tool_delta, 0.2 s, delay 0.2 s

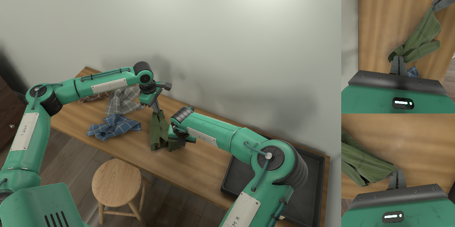R 53 882 494, 3 99 9, 98 -1 -19, 3. L -62 840 648, 21 97 -11, -45 0 -89, 2. Base. Camera 927, 0 80 60, 100 0 0

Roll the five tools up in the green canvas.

R498500502498499501501 L498500504501496499498 B500500500
